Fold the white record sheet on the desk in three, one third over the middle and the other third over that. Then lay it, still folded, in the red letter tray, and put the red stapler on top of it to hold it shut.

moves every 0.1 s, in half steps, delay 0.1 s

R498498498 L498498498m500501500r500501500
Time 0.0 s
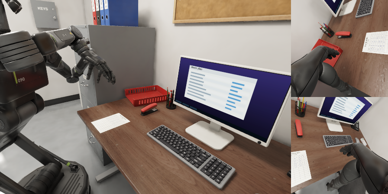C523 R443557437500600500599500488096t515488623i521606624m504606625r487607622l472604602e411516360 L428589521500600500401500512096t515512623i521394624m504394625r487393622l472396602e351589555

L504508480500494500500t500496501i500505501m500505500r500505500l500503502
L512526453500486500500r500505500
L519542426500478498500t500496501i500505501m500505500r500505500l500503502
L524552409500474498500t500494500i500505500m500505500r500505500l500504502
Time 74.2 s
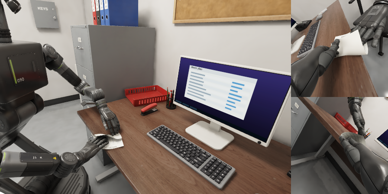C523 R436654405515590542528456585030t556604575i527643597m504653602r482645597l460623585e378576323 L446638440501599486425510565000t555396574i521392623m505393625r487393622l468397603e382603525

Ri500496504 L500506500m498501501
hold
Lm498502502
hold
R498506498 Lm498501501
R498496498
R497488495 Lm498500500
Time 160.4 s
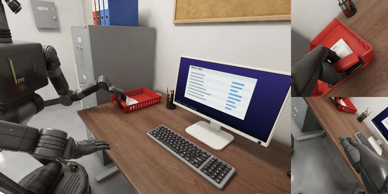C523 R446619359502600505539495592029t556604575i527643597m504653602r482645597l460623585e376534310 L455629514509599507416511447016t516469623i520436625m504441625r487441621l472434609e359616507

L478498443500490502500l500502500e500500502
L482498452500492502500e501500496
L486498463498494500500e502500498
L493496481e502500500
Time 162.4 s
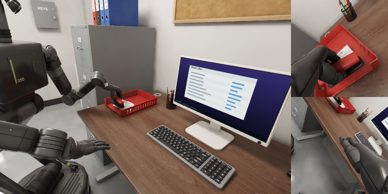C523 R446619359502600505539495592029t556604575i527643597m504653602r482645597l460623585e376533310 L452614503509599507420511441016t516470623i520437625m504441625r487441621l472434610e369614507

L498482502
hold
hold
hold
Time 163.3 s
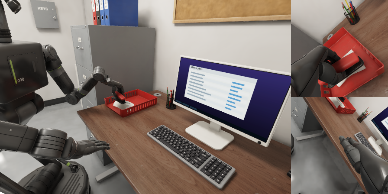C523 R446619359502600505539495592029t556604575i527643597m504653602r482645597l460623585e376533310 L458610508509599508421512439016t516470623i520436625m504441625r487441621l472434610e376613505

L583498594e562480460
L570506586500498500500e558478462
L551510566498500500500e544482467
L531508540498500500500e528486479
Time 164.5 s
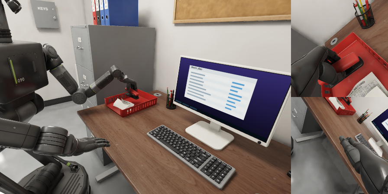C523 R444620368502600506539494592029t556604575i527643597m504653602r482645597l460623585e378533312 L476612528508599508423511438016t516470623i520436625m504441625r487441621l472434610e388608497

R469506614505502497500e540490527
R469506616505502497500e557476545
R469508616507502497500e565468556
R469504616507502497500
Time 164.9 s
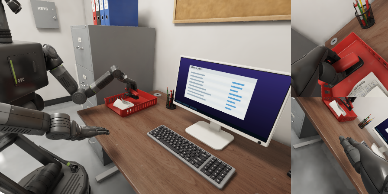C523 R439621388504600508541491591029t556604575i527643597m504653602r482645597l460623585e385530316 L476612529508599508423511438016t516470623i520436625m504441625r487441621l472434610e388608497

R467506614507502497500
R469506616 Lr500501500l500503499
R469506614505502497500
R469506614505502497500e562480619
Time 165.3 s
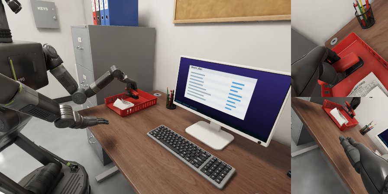C523 R433623414506599512542486590029t556604575i527643597m504653602r482645597l460623585e404519341 L476612529508599508423511438016t516470623i520436625m504441625r487441621l472435609e388608497

R468506612507502497500e548500604
R467508614507502497500e540520594
R467508614507502497500e533530587
R471504615505502497500e526540580
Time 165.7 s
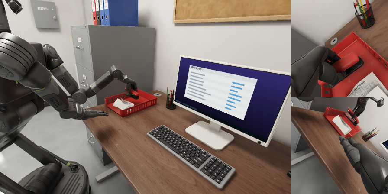C523 R427625436507598516543482589029t556604575i527643597m504653602r482645597l460623585e413521361 L476612529508599508423511438016t516470623i520436625m504441625r487441621l472435609e388608497

R474510611505502497500e522550571
R484508613e517558564
R496508603504500499500e511556561
R507510595504500499500e508554558
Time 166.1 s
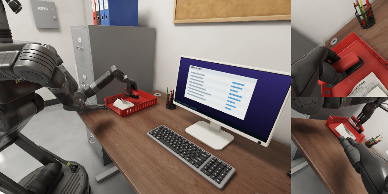C523 R423627459509598518543480588029t556604575i527643597m504653602r482645597l460623585e416531374 L476612529508599508423511438016t516470623i520436625m504441625r487441621l472435609e388608497

R520512583e503550551
R527514576502502498500e500550547 Lt500477492r500502499l501502500
R536512571e498546546
R541512568e495544550
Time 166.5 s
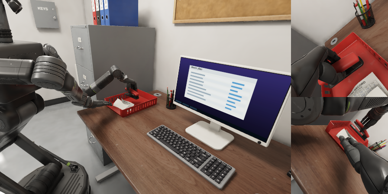C523 R428630476510598519544478587029t556604575i527643597m504653602r482645597l460623585e417540385 L477612529508599508423511438016t516470623i520436625m504441625r487442621l472435609e388608497

R543512567e493540552
R542512562e490536555
R532520550e488538547
R522522534e488540532
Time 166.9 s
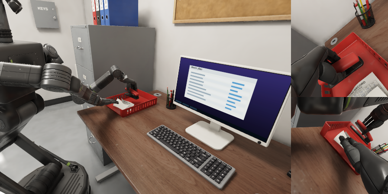C523 R436633489510598519544478587029t556604575i527643597m504653602r482645597l460623585e415547395 L477612529508599508423511438016t516470623i520437625m504441625r487442621l472435609e388608497

R511530516e489546514
R503534505e489550502
R500532498e490546498
R500526498e490538498 L498498498
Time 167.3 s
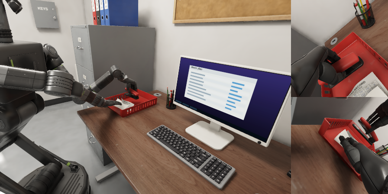C523 R439639493510598520544478587029t556604575i527643597m504653602r482645597l460623585e413556397 L477612529508599508423511438016t516470623i520436625m504441625r487442621l472435609e388608496

R500524500e491534503 L498516498e489506514
R500524502e491530505 L498532500e479510529
R500524502e491528506 L498542500e473512538
R500522502e491526506 L496540499e475508536
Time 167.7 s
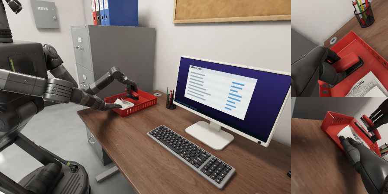C523 R439644493510598520544478587029t556604575i527643597m504653602r482645597l460623585e411561397 L477615529508599508423511438016t516470623i520437625m504441625r487442621l472435609e386609499

R500512500e493518503 L496524499e484504523
R498504498 Le494500511
Lt499477492i500514495
hold
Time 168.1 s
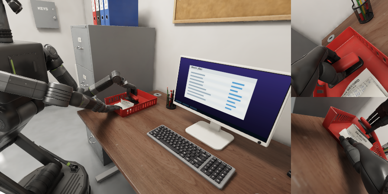C523 R439647494510597520544478587029t556604575i527643597m504654602r482645597l460623585e410564397 L476622529508599508423511438016t516470623i520436625m504441625r487442621l472435609e382610504

L498496498
hold
hold
R497498495 L499494496
hold
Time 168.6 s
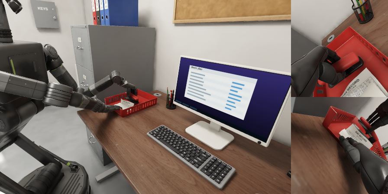C523 R439648493510597520544478587030t556604575i527643597m504654601r482645597l460623585e410565397 L476622529508599507423511438016t516470623i521437625m504441625r487441621l472435609e382610504

hold
L498494498i500513496
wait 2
L489492494500494500500e498502502
Rm500499501 L480490488500490500500e491504505
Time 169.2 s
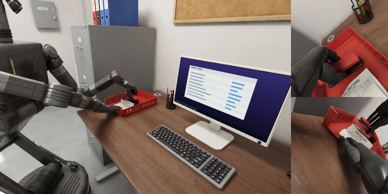C523 R439648493510597520544478587030t556604575i527643597m504654601r482645597l460623585e410565397 L476621528508599507423511438016t516470623i521437625m504441625r487441621l472435609e382610503

L473488481500492500500e485504516
L474490477500496500500e481504525
L472494475e479504529
L472496475e479506517
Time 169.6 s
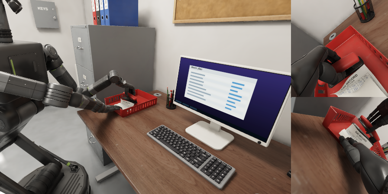C523 R439648493510597520544478587029t556604575i527643597m504654601r482645597l460623585e410565397 L472620525508599508426511434016t516470623i521437625m504441625r487441621l472435609e379611507

L472498475
Rm500499501 L474502475
L476506477
L479508480
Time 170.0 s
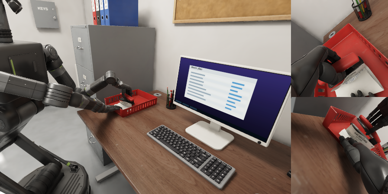C523 R439648493510597520544478587029t556604575i527643597m504653602r482645597l460623585e410565397 L467621521508599508426511434016t516470623i521437625m504441625r487441621l472435609e376612507

Rm500499502 L481512482e480506500
L482514485e480504511
L484514487e481502517
L488516488e485502516
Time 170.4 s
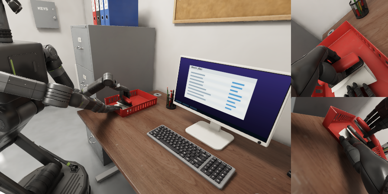C523 R439647493510597520544478587030t556604575i527643597m504654602r482645597l460623585e410565397 L463624517508599508426511434016t516470623i521437625m504441625r487441621l472435609e371614508

L492514490e488502510
L495514495
L496504497
hold
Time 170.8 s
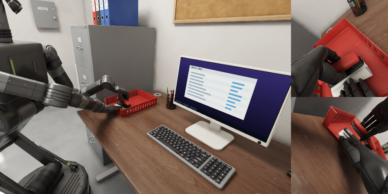C523 R439647493510597520544477587029t556604575i527643597m504654602r482645597l460623585e410565397 L462627516507599508426511434016t516470623i521437625m504441625r487441621l472435609e369614509

hold
Rm501498501 L498498498
hold
R497496495
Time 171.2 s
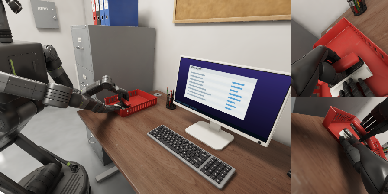C523 R439647493510597520544477587029t556604575i527643597m505653602r482645597l460623585e410565397 L462627516507599508426511434016t516470623i521437625m504441625r487441621l472435609e369614509

R495492491m500499501 L496500497
R492488486 L496504497
R489484480m500501500e505502472 L495506495
R485478473e504506456 L495506495
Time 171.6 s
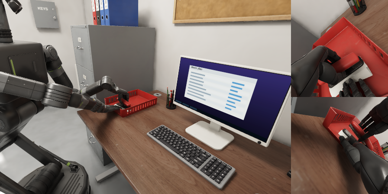C523 R438646491510597520544478587029t556604575i527643597m505653603r482645597l460623585e411565393 L462629515507599508426511434016t516470623i521437625m504441625r487441621l472435609e368614508

R478470462e504506442 L496504497
R474464453m499500500e502506431 L498504500
R471460446e500508423 L498502500
R468458438
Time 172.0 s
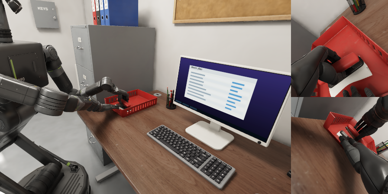C523 R433640482510597520544478587029t556604575i527643597m504653602r482645597l460623585e411566380 L461630515507599508426511434016t516469623i521437625m504441625r487441621l472435609e367614508

R464452427
R467450413
R475454400
R489464390
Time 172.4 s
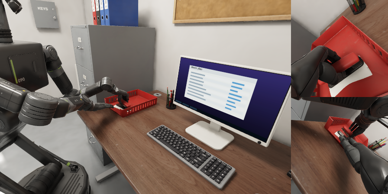C523 R428631466511597520544477587029t556604575i527643597m504653602r482645597l460623585e410563361 L461630515507599508426511434016t516469623i521437625m504441625r487441621l472435609e367615508

R504478385e479452401
R513486382e474446406
R519488380
R517488381
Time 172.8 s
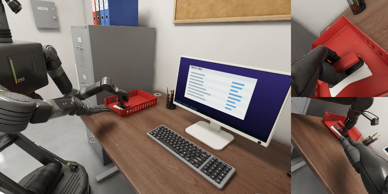C523 R429627443510597520544477587029t556604575i527643597m504653602r482645597l460623585e404554341 L461630515507599508426511434016t516469623i521437625m504441625r487441621l472435609e367614508

R519490382
R519488382
R519488383
R519488383 Li500512497m500506498l501503499
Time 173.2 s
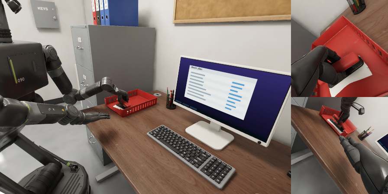C523 R433625420510597520544477587029t556604575i527643597m504653602r482645597l460623585e396542327 L461630515507599508426511434016t516469623i521437625m504441625r487441621l472435609e367614508

R519490383
R520490390
R515490403
R511492429
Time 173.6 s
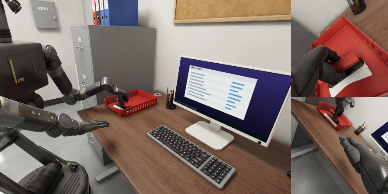C523 R437623398510597520544477587029t556604575i527643597m504653602r482645597l460623585e390529321 L461630515507599508426511434016t516469623i522436626m504441625r487441621l472435609e367614508

R504496464
hold
hold
R500498502
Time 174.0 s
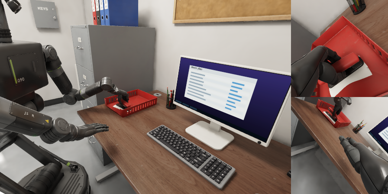C523 R438623394510597520544477587029t556604575i527643597m504653602r482645597l460623585e389526321 L461630515507599508426511434016t516469623i522436626m504441625r487441621l472435609e367614508

hold
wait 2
R500498502 L500500502
hold
hold
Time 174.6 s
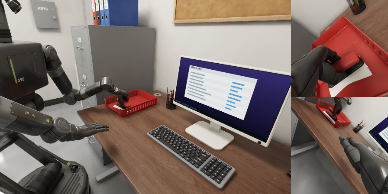C523 R438623394510597520544478587029t556604575i527643597m504653602r482645597l460623585e390526321 L461630515508599508426511434016t516469623i522436626m504441625r487441621l472435609e367614508

L498498502
hold
Lt500483495i499510497m500505498l501502500
Lt500494498i500503499m500502499r500501500l500501500
Lt500501500i500499500m500499500r500499500l500499500
Lt500501500r500498500
Lt500501500i500498500m500498500r500497500l500498500
Lt500502500i500498500m500497500r500497500l500497500
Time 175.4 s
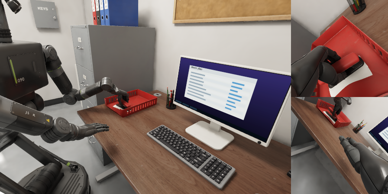C523 R438623394510597520544478587029t556604575i527643597m504653602r482645597l460623585e390526321 L461630515507599508426511434020t517472624i522434626m504440625r487440621l472433609e367614509

Lt499505500i500495500m500493500r500493500l500494500
Lt499511501i500490500m500486500r500489500l500490500
Lt499516501i500487500m500484500r500483500l501489500
Lt499513501i500488500m500485500r501487501l500490500
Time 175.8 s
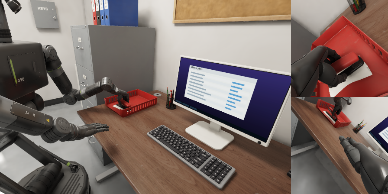C523 R438623394510597520544478587029t556604575i527643597m504653602r482645597l460623585e390526321 L461630515507599508426511434043t515483624i522424626m503426625r487427621l473423609e367614509

Lt500507500r500489500l500494500
Ll500495500
Lr500497500
Ll500498500
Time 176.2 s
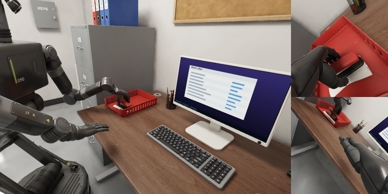C523 R438623394510597520544478587029t556604575i527643597m504653602r482645597l460623585e390526321 L461630515507599508426511434058t515489624i522417626m503417625r487416622l473414609e367614509

L498494500
L498472500
L500448500
L500428502
L500424500
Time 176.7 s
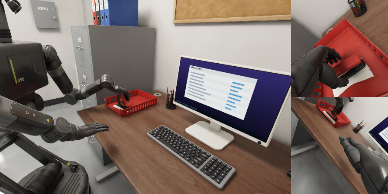C523 R438623394510597520544478587029t556604575i527643597m504653602r482645597l460623585e390526321 L461622515508599508426511434058t515490624i522417626m503417625r487416622l473414609e371613509

L498428500
L498436500
L498460502
hold
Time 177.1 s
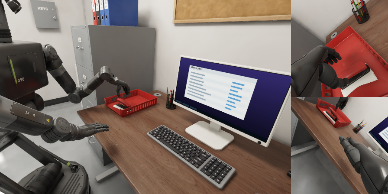C523 R438623394510597520544478587029t556604575i527643597m504653602r482645597l460623585e390526321 L461610515508599508426511434058t515490624i522417626m503417625r487416622l473414609e376611509

hold
hold
L495502495
L478516476498502502500
L449536442493502505500
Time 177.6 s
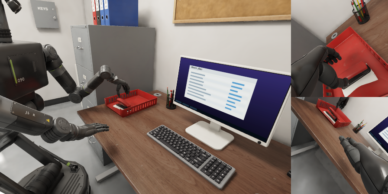C523 R438623394510597520544478587029t556604575i527643597m504653602r482645597l460623585e390526321 L460611514507599507426510434058t515490624i522417626m503417625r487416622l473414609e376612508

L416554412486502508500
L394556400482500509500
L389548405482498509500
L409532427484496507500
